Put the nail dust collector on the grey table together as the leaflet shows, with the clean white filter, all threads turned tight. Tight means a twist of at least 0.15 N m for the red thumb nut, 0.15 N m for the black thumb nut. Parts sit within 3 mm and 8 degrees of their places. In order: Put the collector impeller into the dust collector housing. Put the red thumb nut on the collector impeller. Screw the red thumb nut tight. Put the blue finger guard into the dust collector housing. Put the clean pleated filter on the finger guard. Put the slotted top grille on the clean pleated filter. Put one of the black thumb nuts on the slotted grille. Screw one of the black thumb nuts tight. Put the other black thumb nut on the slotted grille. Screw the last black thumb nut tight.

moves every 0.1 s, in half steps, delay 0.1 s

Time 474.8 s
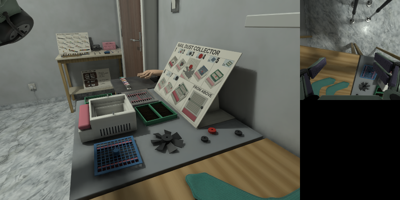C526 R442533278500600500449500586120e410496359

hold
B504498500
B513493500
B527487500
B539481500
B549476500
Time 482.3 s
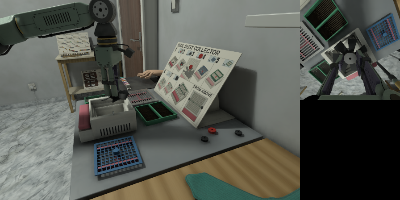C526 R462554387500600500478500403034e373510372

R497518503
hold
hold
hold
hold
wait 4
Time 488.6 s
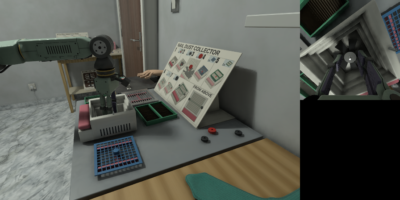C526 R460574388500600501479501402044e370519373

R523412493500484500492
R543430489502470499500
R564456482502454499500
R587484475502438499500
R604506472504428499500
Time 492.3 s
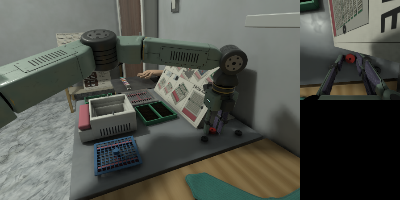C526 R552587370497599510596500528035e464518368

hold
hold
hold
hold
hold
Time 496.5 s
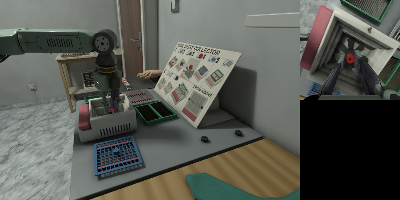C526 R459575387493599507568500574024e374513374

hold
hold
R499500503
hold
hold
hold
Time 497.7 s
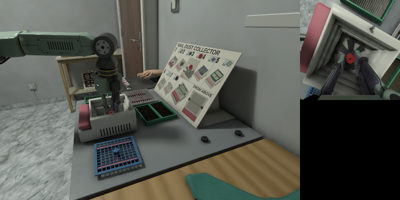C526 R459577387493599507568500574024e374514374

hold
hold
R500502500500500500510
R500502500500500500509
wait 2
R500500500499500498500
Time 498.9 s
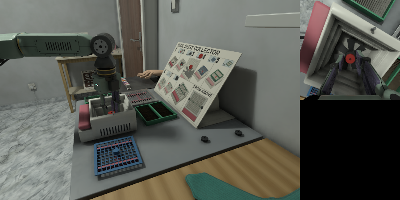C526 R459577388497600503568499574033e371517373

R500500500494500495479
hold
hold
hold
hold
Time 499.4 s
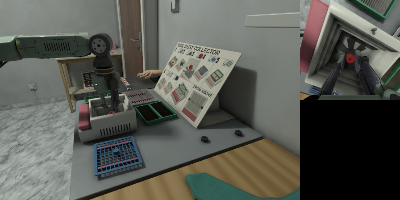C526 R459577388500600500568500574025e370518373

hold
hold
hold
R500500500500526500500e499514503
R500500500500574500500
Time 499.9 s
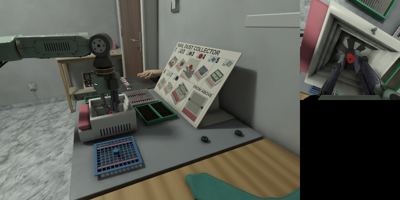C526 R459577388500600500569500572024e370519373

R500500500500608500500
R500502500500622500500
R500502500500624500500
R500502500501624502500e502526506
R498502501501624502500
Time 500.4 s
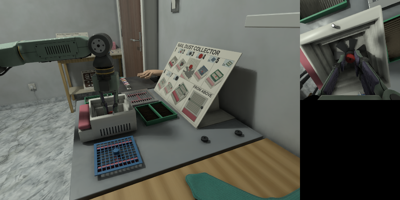C526 R459577388500600500596500471024e370526374

R498502501500624500500
R498502501501622502500
R498502501501622502500
R498502501501622502500e497492499
R498502501501622502500
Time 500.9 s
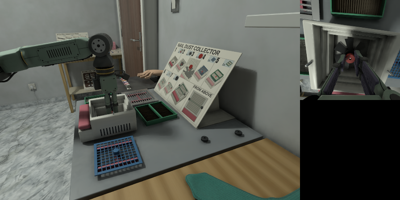C526 R459578388501600500525500403024e370529375

R498502501501622502500
R498502501501624502500
R498502501503624501500e500504500
R498502501502622499500e499480496
R498502501500622500500
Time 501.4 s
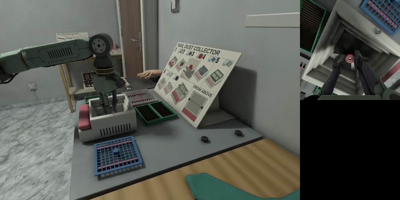C526 R459578388500600500424500435024e371529375

R498502501502624499500
R498502501502620499500
R498502501500622500500e500504500
R498502501500624500500e497484497
R498502501502624499500
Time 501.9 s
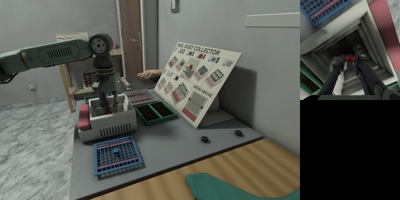C526 R459578387500600500414500551024e370529375

R498502501502596499500
R498502501500548500500
hold
hold
hold
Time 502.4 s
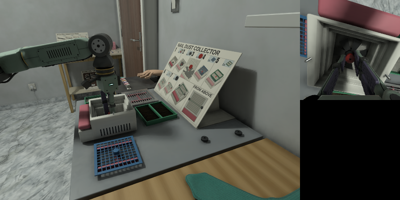C526 R459578387500600500444500583024e370530375

R500502500500498500510
R500502500500498500509
hold
hold
hold
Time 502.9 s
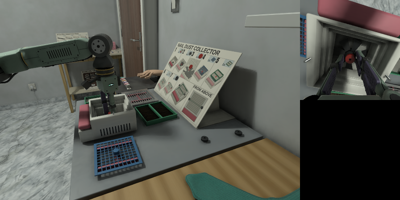C526 R459578387500600500443500582033e370530375

hold
R501500502500474500500
R501500502500426500500
R500500500500392500500
R500500500500380500500
R500500500500378500500
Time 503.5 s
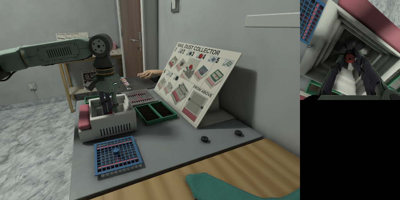C526 R459578388500600500408500539033e370526374

R500498500500380500500
R500498500500378500500
R500500500499378498500
R499502503499378498500
R500500500500378500500
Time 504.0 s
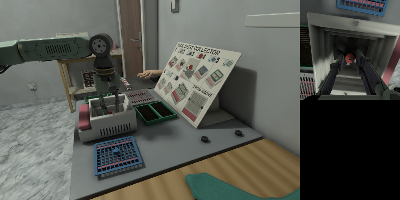C526 R459578388500600500424500435033e370520373

R500498500500380500500
R500500500500378500500
R498500501499380498500e503462489
R498500501499376498500
R500500500500378500500
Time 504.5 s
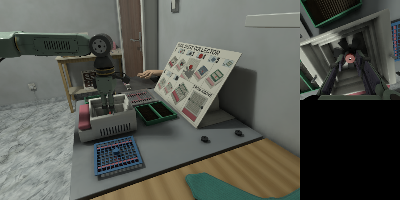C526 R459578388500600500524500403033e370511371

R500500500500380500500
R500500500500382500500e497498499
R500498500500380500500
R500500500499380498500e499512503
R500500500500378500500e496508501
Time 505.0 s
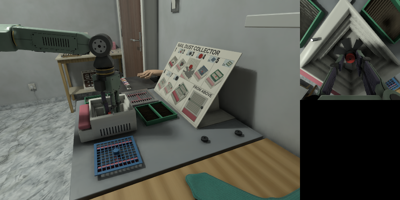C526 R459578388500600500599500489033e371507370

R499500498500378500500e497500499
R500500500500380500500e501504502
R499500498500406500479
R500500500500452500500
R500500500
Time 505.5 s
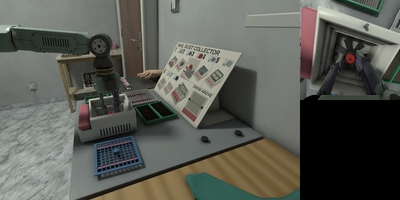C526 R459578388500600500572500569027e371508370

hold
hold
hold
hold
hold
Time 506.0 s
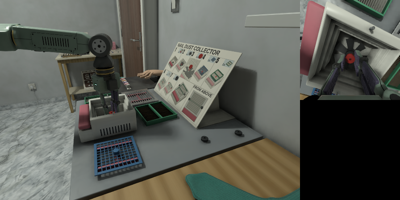C526 R459578388500600500572500569024e371508370

R500500500500528500500
R500500500500576500500e494530508
R500500500500610500500
R500500500500622500500
R500500500500622500500
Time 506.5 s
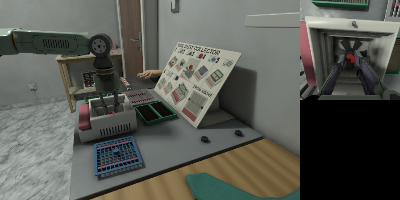C526 R459578388500600500598500519024e370514372

R500500500500624500500
R500500500500624500500
R499500498500622500500
R497500499500622500500
R497500499501622502500
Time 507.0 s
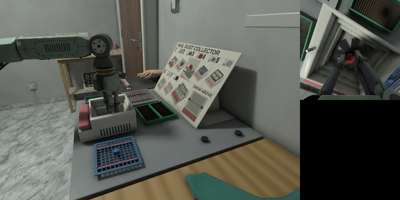C526 R459578388501600500560500420024e370521373

R497500499501624502500e504530507
R498500501501624502500
R498500501501622502500
R498500501501622502500
R498500501501622502500
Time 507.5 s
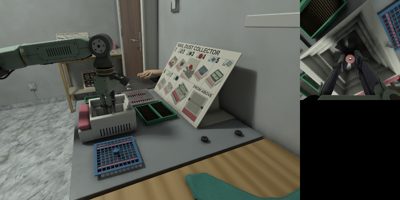C526 R459578388500600500454500411024e370528375

R498500501501624502500
R498500501500624500500e500502500
R498500501500622500500e497484497
R499500503502624499500
R499502503502622499500
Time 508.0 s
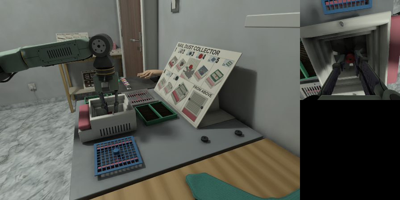C526 R459578387500600500400500504024e370529375

R499500503502622499500
R499502503502626499500
R501500502502598499500
R501500502500546500500
hold
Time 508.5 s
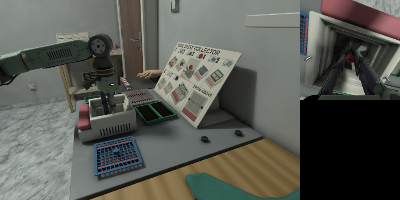C526 R459578387500600500447500585024e371532375

hold
R501500502502500499510
R501500502502500499509
hold
hold
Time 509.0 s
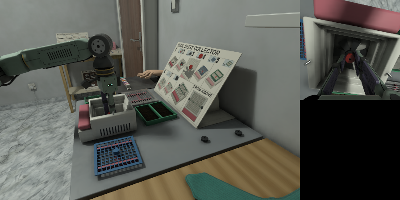C526 R459578388500600500449500586034e371532375

R500502500500490500500
R500502500500450500500
R500500500500406500500
R500498500500382500500
R500498500500376500500
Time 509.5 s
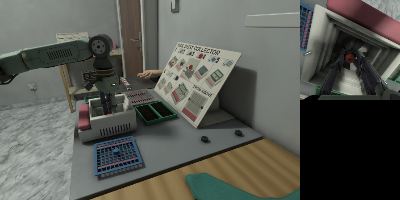C526 R459578388500600501416500555033e370530375

R500500500499378498500
R500500500499378498500
R501500502500378500500
R501500502500378500500
R500500500499380498500
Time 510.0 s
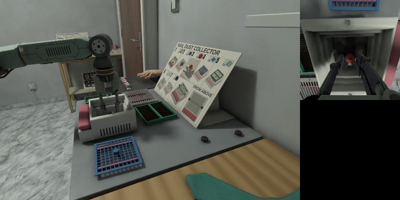C526 R459578388500600501414500448033e370524374

R500500500499376498500
R500500500500376500500
R500500500500378500500
R500500500499380498500
R498500501499378498500e498478492
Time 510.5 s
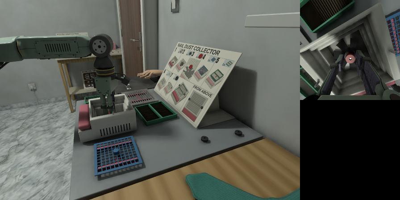C526 R459578388500600500509500400033e370516372

R498498501500376500500
R500500500500376500500
R500500500500376500500
R499500498499378498500
R499500498500376500500e498484494
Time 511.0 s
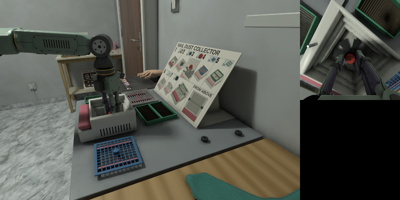C526 R459578388500600500597500477033e371508370

R500500500500378500500e498504501
R500500500500376500500
R500500500500386500479e496506501
R500498500500428500500e495520506
hold
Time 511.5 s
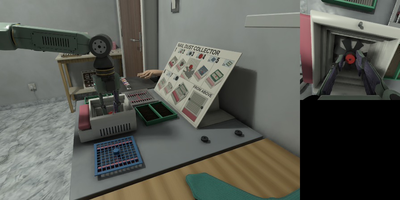C526 R459578388500600500576500565030e370509370

R500500500500496500500
hold
hold
R500500500500508500500
R500500500500550500500
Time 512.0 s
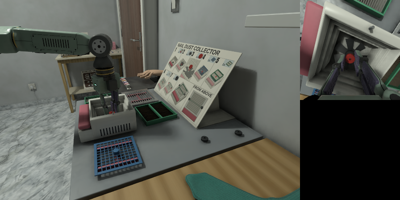C526 R459578388500600500573500568025e370510371

R500500500500596500500
R500500500500620500500
R500500500500620500500
R500500500500624500500
R500500500500622500500
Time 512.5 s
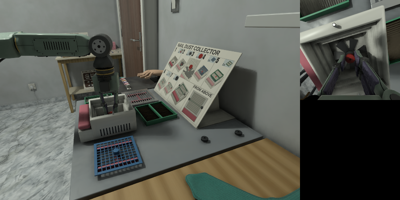C526 R459578388500600500599500484024e370517372

R500500500500622500500
R500500500500622500500
R500500500500622500500e502534508
R500500500500622500500
R500500500500622500500
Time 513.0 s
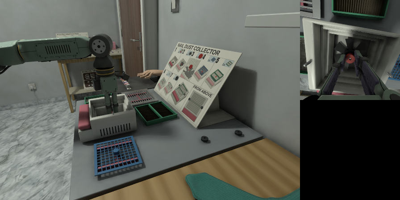C526 R459578388500600500529500404024e370525374

R500500500500622500500
R500500500500624500500
R498500501502622499500
R498500501502622499500
R500500500501622502500
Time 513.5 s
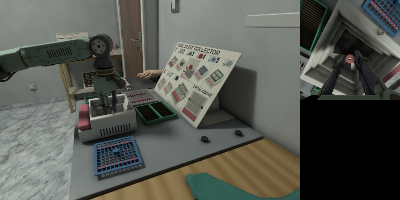C526 R459578388501600500427500432024e370530375

R500500500501624502500e497486499
R501500502500624500500
R499502503500624500500
R499502503500624500500
R501502502502622499500
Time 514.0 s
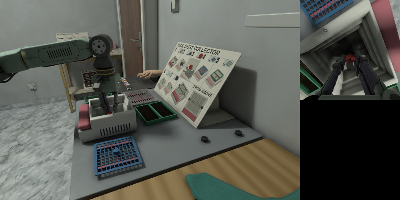C526 R459578388500600500407500537024e371531375

R501502502502616499500
R501502502502574499500
R501500502500528500500
hold
hold
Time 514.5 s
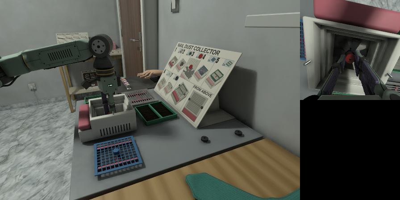C526 R459578387500600500450500587024e371533375

R501500502502498499510
R501500502502498499509
hold
hold
R500502500500492500500
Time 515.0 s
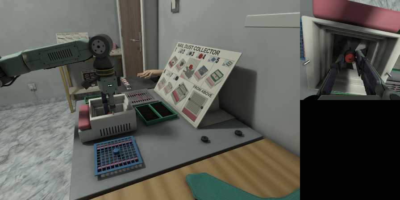C526 R459578388500600501449500586033e371533375

R500502500498450501500
R500500500498406501500
R500498500500384500500
R500500500500378500500
R500500500500376500500
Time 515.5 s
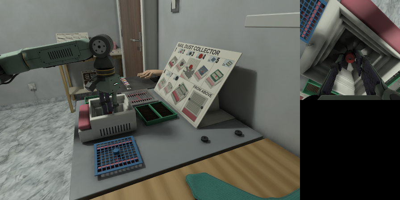C526 R459578388500600500403500525033e371529375

R500500500500376500500
R500500500502378499500
R500500500501380497500
R500500500499376498500
R500500500499376498500
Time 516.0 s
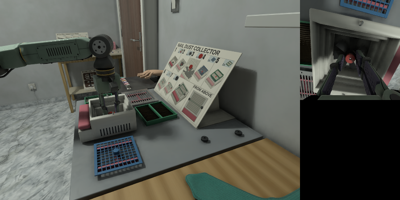C526 R459578388500600501427501431033e370523374

R500500500500376500500
R500498500500378500500
R500500500500378500500
R498500501499374498500
R498500501499376498500
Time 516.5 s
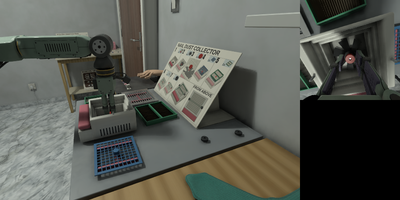C526 R459578388500600501542500409033e370516372

R500500500500380500500
R500500500500380500500e504472492
R500498500499378498500
R500500500499378498500e501474491
R500500500500378500500e500498500
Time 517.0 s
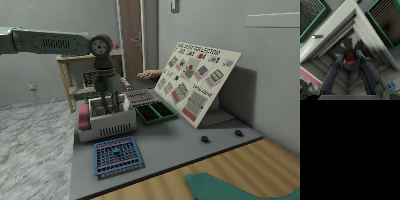C526 R459578388500600500599500487033e371508370

R499500498500378500500
R500500500500386500479e500498500
R500498500500426500500
R500500500500472500500
R500500500
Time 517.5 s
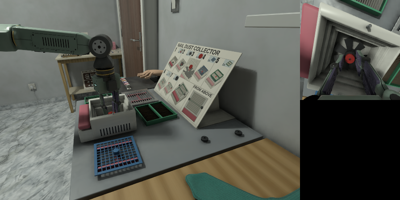C526 R459578388500600500573500569025e371507370

hold
hold
R500500500500508500500
R500500500500548500500
R500500500500590500500e497534509
